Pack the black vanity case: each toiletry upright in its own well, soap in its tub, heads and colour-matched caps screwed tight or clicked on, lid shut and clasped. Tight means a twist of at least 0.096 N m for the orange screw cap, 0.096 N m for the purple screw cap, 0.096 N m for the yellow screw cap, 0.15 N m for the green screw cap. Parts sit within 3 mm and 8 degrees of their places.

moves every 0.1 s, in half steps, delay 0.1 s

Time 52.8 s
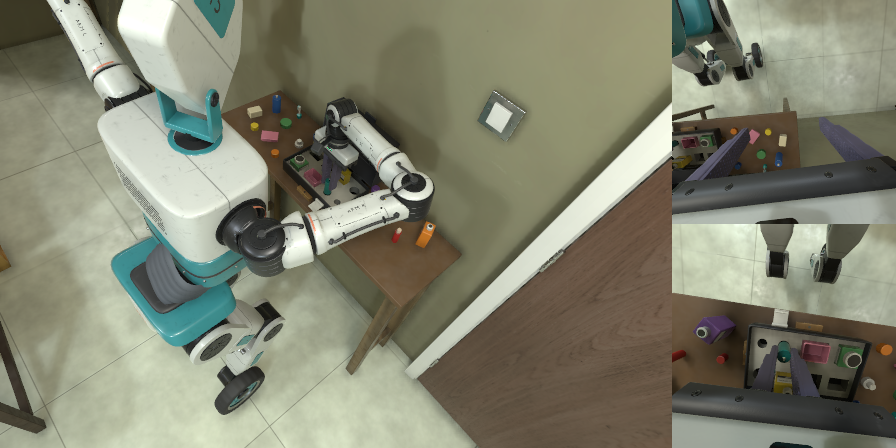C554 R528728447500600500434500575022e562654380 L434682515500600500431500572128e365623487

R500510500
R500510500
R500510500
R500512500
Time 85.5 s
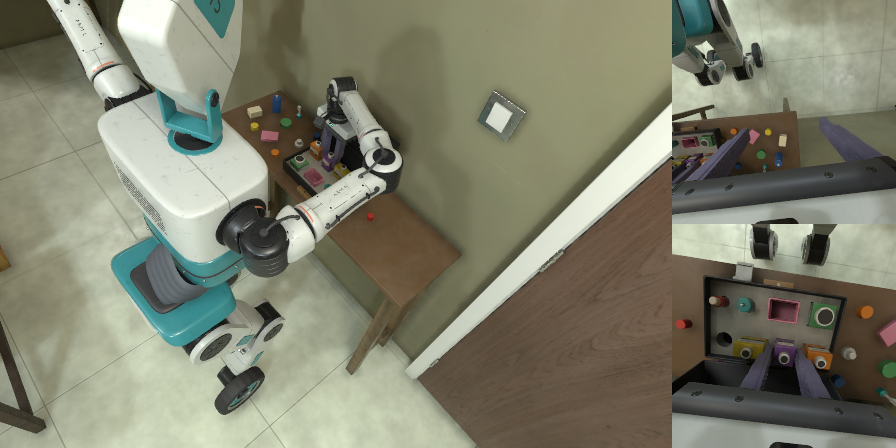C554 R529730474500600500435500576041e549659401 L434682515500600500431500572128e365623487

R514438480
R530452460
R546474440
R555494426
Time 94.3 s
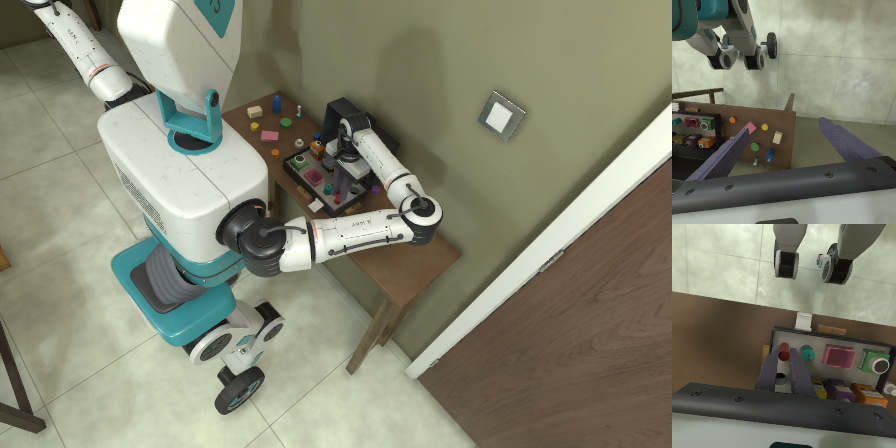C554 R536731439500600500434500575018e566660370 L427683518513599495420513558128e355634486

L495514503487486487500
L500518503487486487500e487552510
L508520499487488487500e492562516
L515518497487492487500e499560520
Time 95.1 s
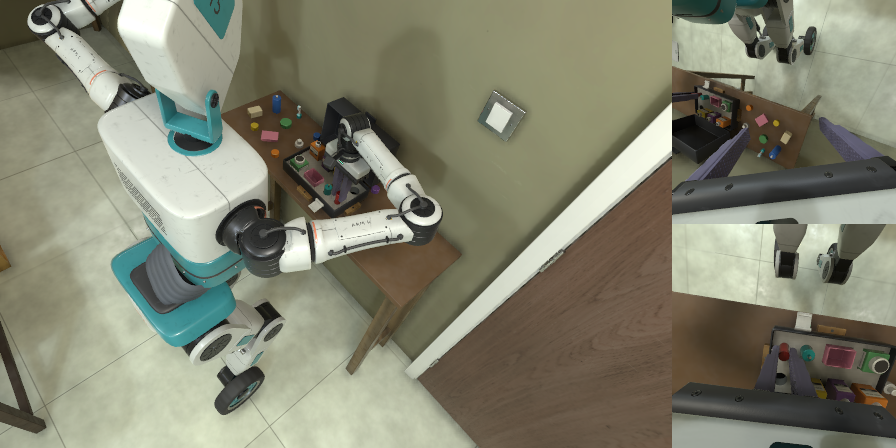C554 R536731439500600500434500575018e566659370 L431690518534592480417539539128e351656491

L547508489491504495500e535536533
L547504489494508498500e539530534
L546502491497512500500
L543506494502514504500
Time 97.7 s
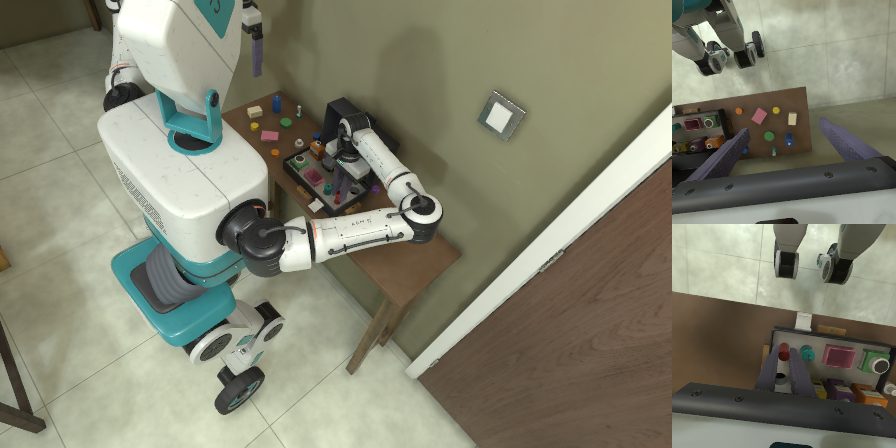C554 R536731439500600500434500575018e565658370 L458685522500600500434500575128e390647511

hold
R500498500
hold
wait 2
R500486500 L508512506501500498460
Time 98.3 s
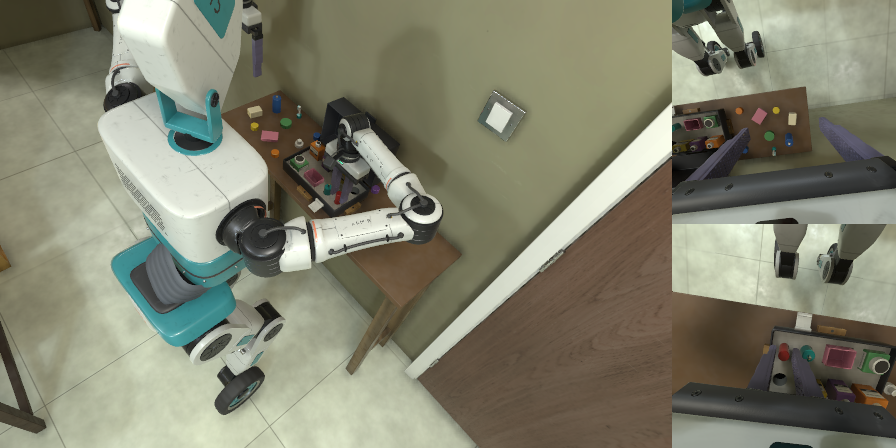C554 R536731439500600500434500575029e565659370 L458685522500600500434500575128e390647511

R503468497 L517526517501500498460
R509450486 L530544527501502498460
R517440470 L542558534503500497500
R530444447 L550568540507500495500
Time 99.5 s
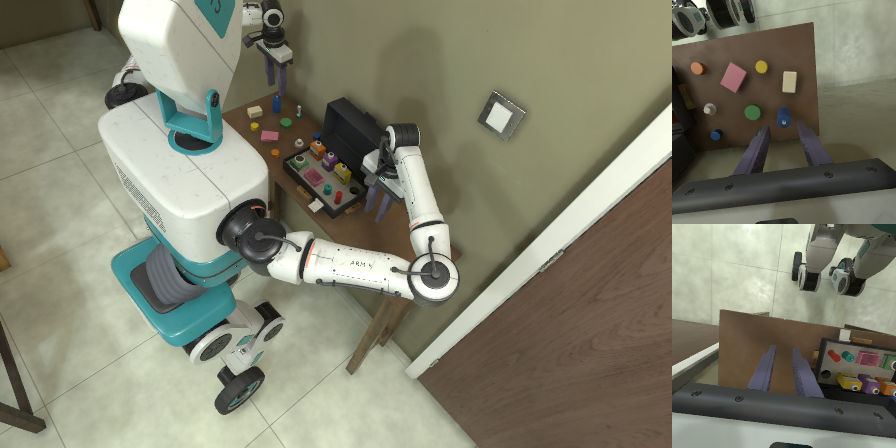C554 R556704403500600501434499575029e565654332 L483722543507600506435500576050e406658515

R539468433 L500506500
R529478451
R518486468
R508494484
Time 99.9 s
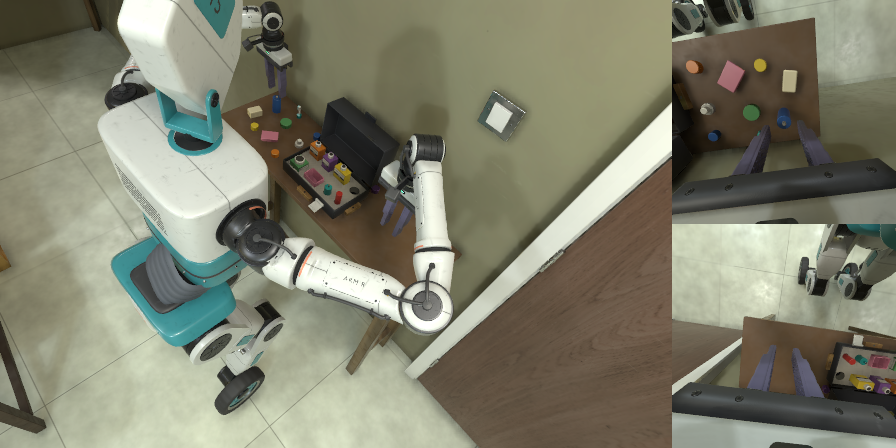C554 R563698390500600501434499575029e561654319 L483723543508599506435500576050e406659515

hold
hold
hold
L500510500
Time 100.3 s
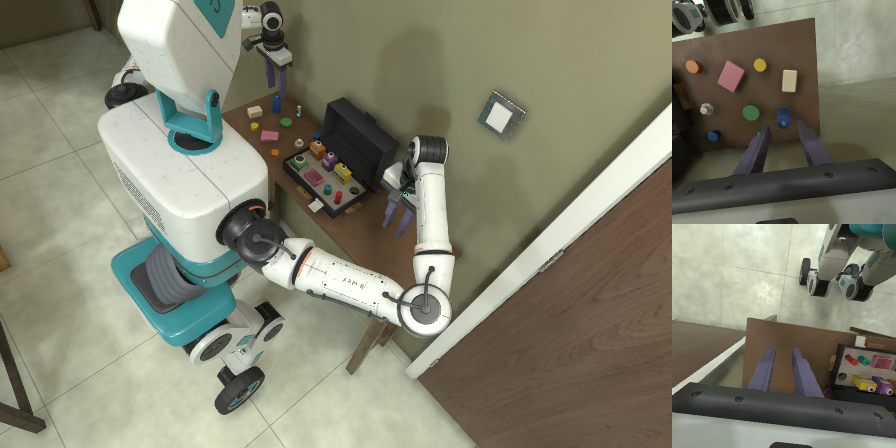C554 R564698389500600500434500575029e560655318 L483723543508599507435500576050e406659515

L500522500
L500534500
L497542500
L498538499
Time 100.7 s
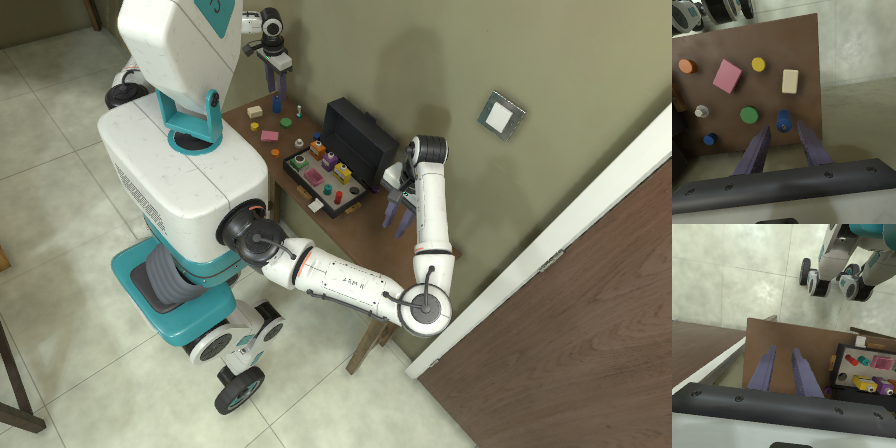C554 R564698389500600500434500575029e560655318 L483729543508599506435500576050e406661515

L500526500
L502512501
hold
hold
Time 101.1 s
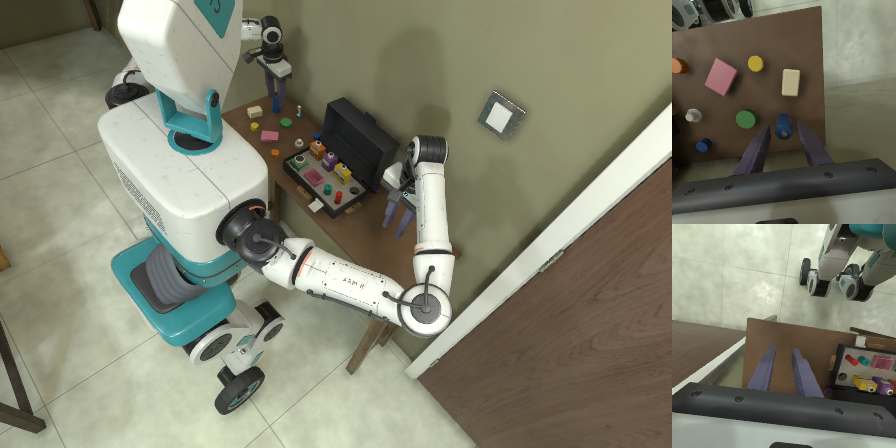C554 R564698389500600500434500575029e560655318 L483734543508599507435500576050e406664515

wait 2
L500500500502500501460
L500500500502500501460
L500500500500500500460
L500500500500500500465
hold
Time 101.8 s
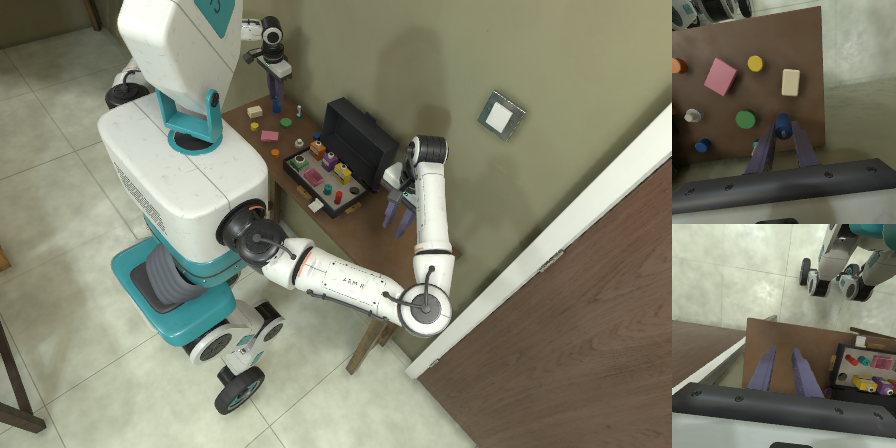C554 R564698389500600500434500575029e560655318 L483734543507599507435499576029e406664515

hold
hold
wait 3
L500484500
L500462500e498480499
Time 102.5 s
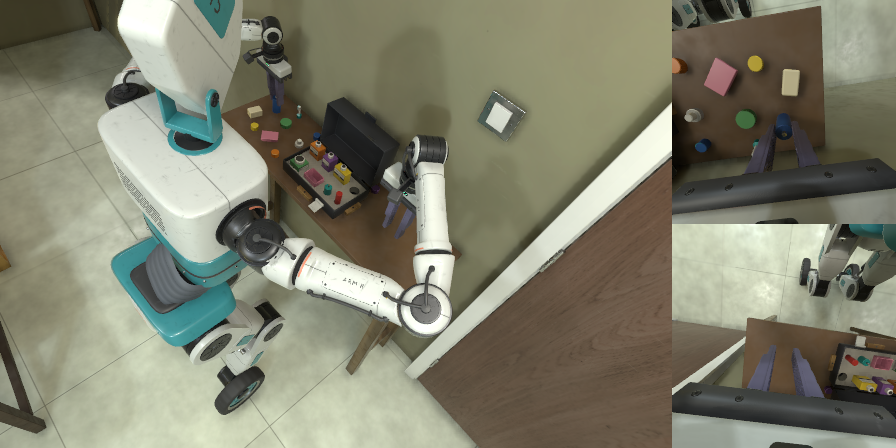C554 R564698389500600500434500575029e560655318 L482733543507599507435499576028e406664515

L500434500e501468498
L501414496
L511408483499502502500
R500500500 L523418465499504502500
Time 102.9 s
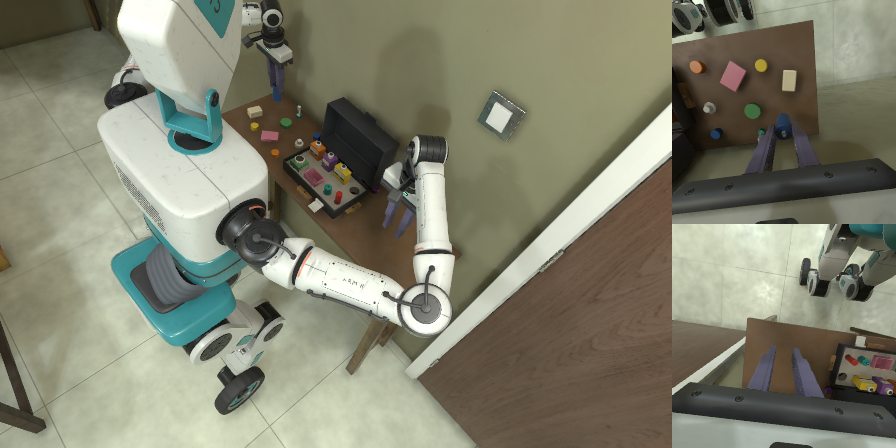C554 R564698389500600500434500575029e560655318 L483718542508599507435499576028e406658515

L539446439500508500500
L551474418500510500500e535480495
L557492410500512500500e543484494
L560500410498514499500e549492493
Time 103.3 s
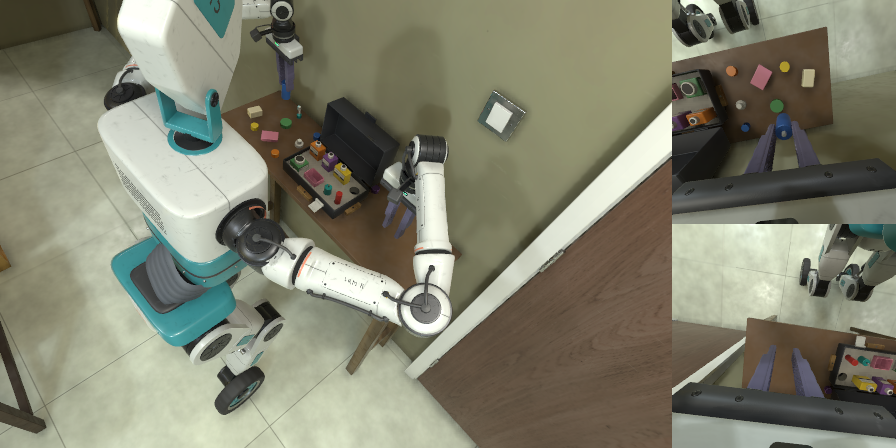C554 R564698389500600500434500575029e560655318 L492707528508599507440499580028e412652514

L559504409497514500500e553498492
L559502409497516500500e558496488
L560502410500516500500e559492484
L562502411501516498500e563492479
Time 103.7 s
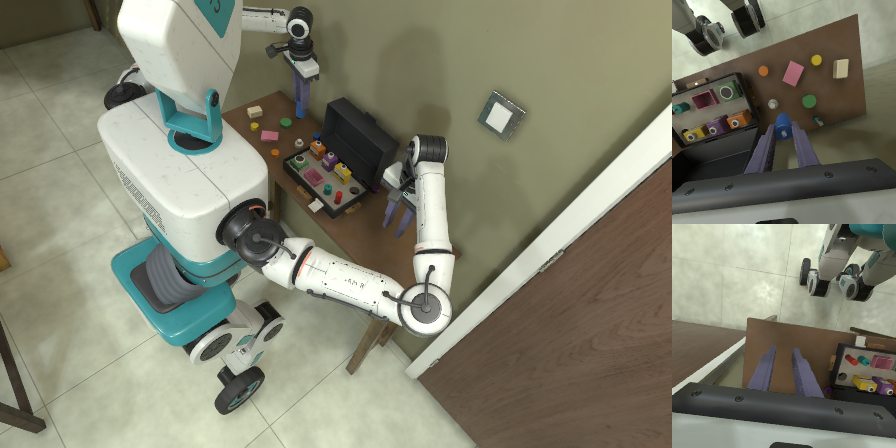C554 R564698389500600500434500575029e560655318 L506708508508600505449500586028e424651512

L562502411498518499500e567492475
L563500412498518499500
L566500412498518499500
L568502413500516500500
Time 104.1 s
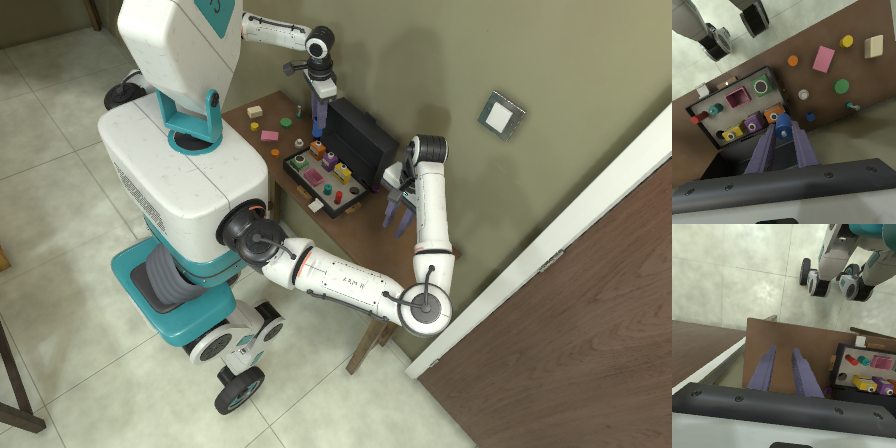C554 R564698389500600500434500575029e560655318 L520708488509600504461499592028e439649506

L566502415500516500500
L566502415500516497500
L566500415500514497500e566496440
L567502418500512497500e567498433
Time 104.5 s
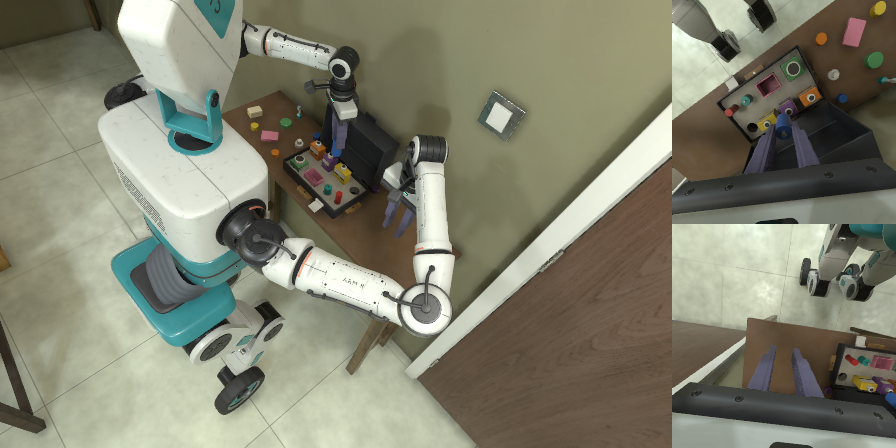C554 R564698389500600500434500575029e560655318 L534709469509600503473500596028e457650495

L563514422501512498500e560508433
L554530430501510498500e550514438
L538546453498506499500e533522460
L523558475
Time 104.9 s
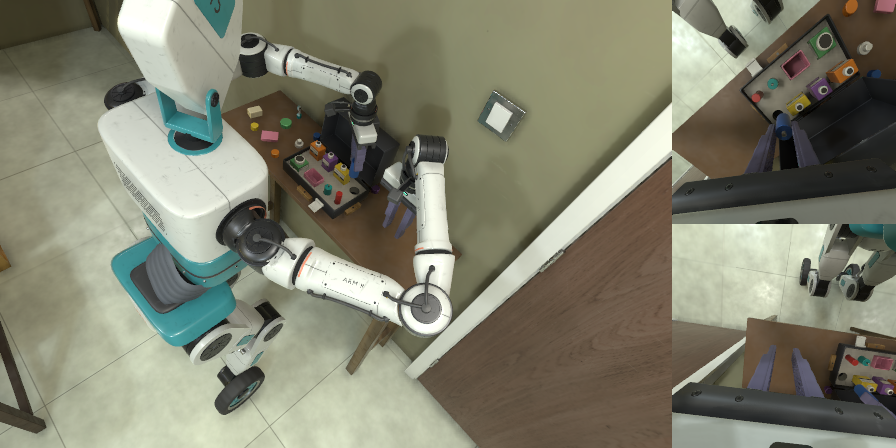C554 R564698389500600500434500575029e560655318 L547713453509600502480499598028e470651480

L510554490
L503542497501500498500
L500522500
L499506502
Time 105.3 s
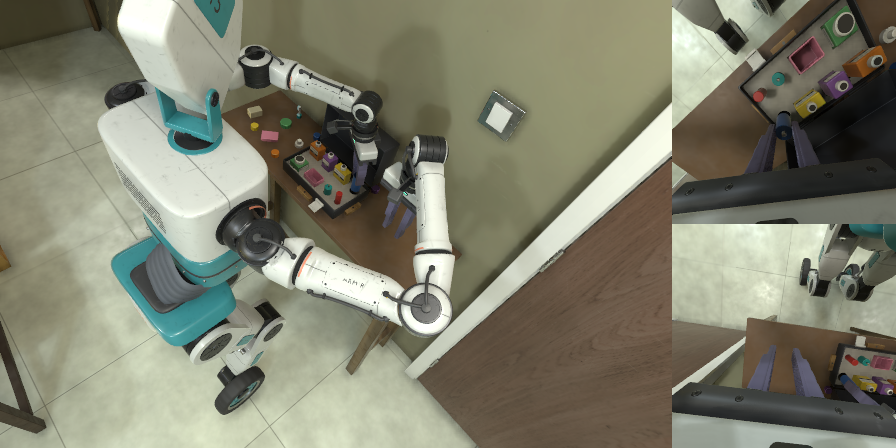C554 R564698389500600500434500575029e560654318 L549724451510599502481500598028e473657478

hold
hold
hold
L500504500
L502508501
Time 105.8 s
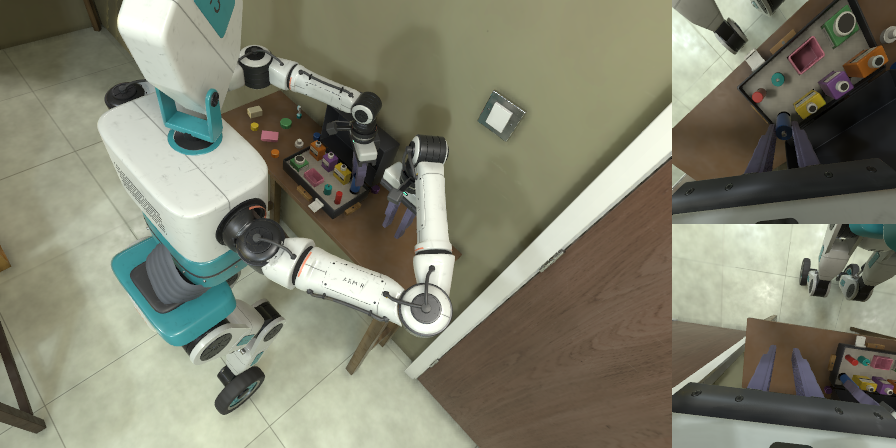C554 R564698389500600500434500575029e560654318 L549724451510599502481500598028e473657478

L500510503
L500510503499500502500
L500512500
L501512498
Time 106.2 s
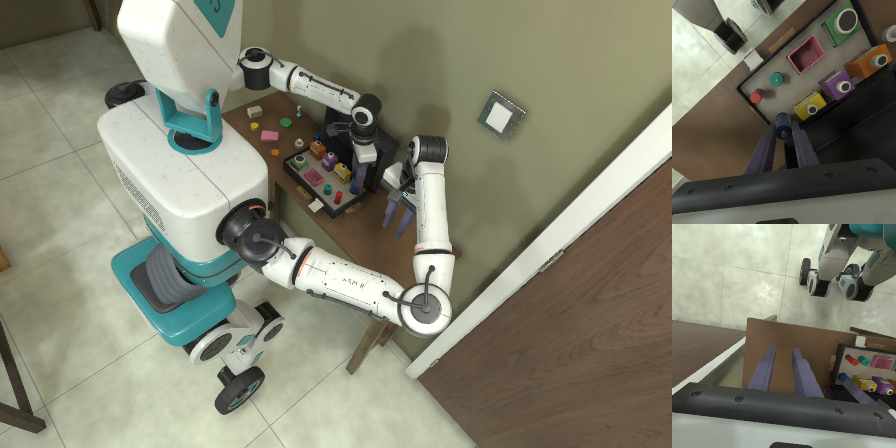C554 R564698389500600500434500575029e560654318 L549726451509600502481500598028e473658478

L500510500
L499510502
L500512500
L500512500
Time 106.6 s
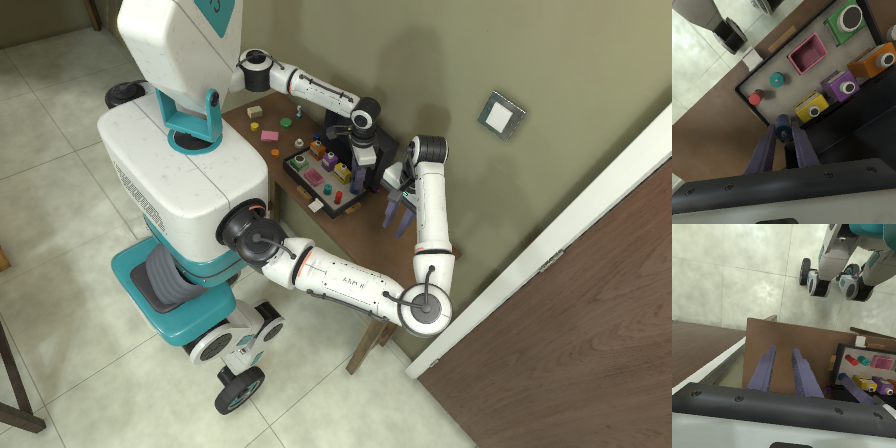C554 R564698389500600500434500575029e560654318 L549729451509600502481500598028e473660478

L500512500
L500512500
L500512500
L500510500
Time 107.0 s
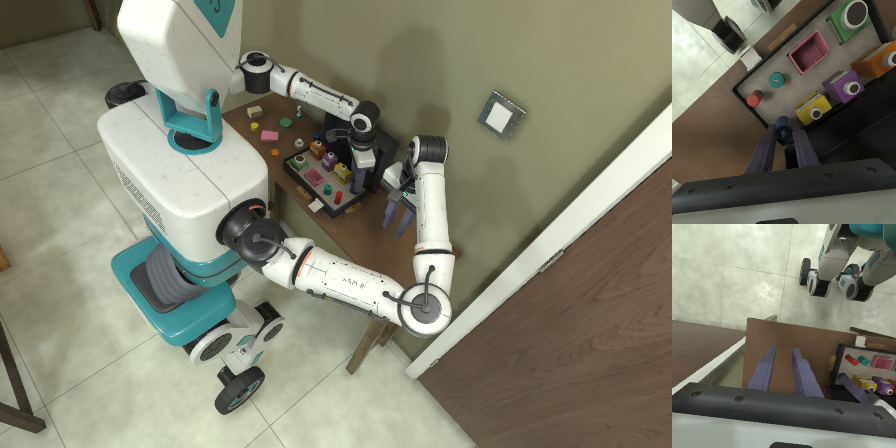C554 R564698389500600500434500575029e560654318 L549731451509600502481500598028e473661478

L500510500
hold
hold
L500502500500500500510
L500502500500500500508
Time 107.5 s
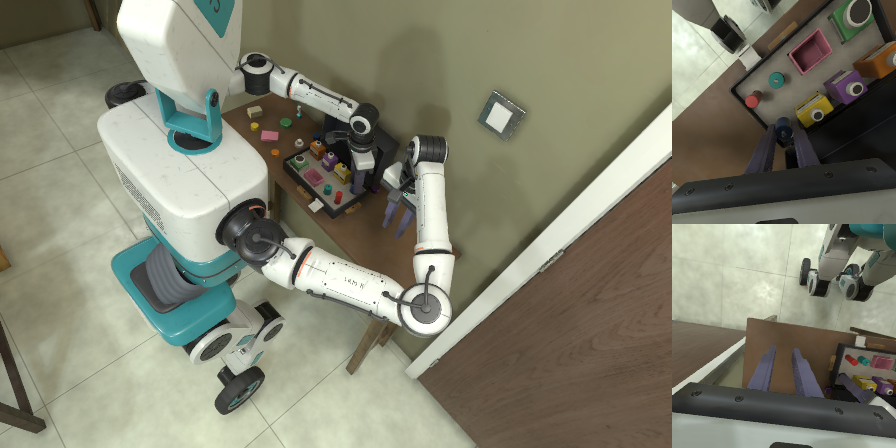C554 R564698389500600500434500575029e560654318 L549733451509600502481500598028e473662478

hold
hold
hold
L500494500
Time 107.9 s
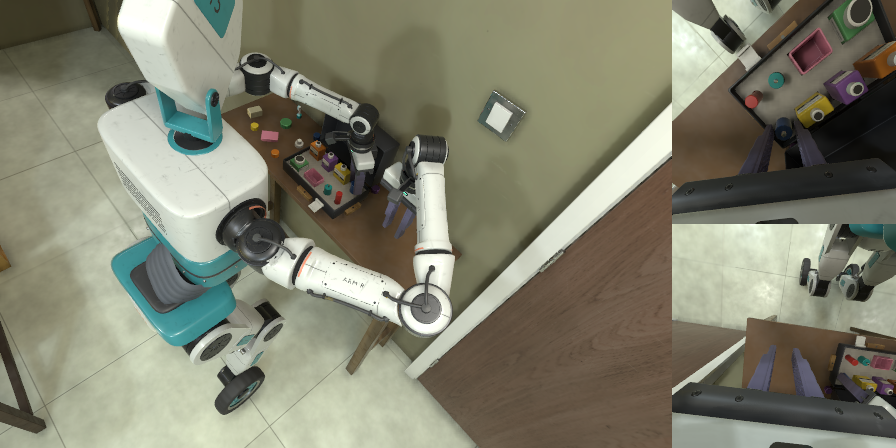C554 R564698389500600500434500575029e560654318 L549733451509600502481500598038e473662478

L500486500
L500472500
L500460500
L500460500e496474499
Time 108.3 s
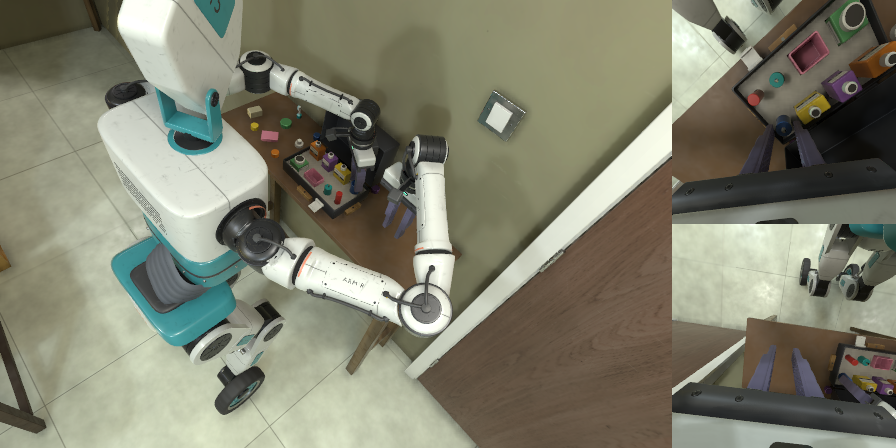C554 R564698389500600500434500575029e560654318 L549730451509600502481500598036e473661478

L500470500e500480497
L500484500e498488499
L500494500
hold
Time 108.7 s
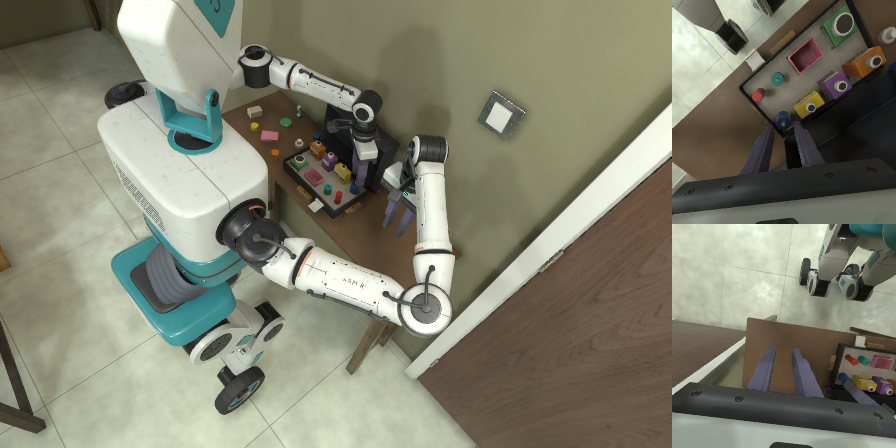C554 R564698389500600500434500575029e560654318 L549723451509600502481500598036e473656478

hold
L500498500500500500514
L499484502
L493472505
L476474520
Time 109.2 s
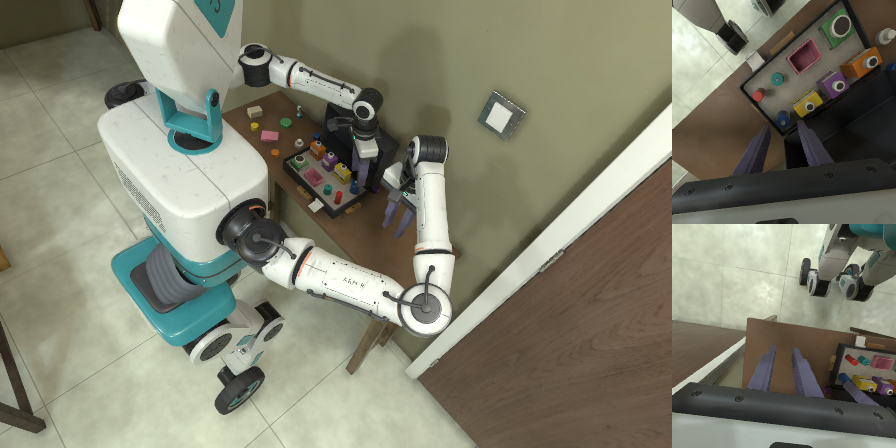C554 R564698389500600500434500575029e560655318 L549721452509600502481500598050e473656478

L458482536500498500500
L439494553499496502500
L426504563497494503500e436496572
L421508569499492504500
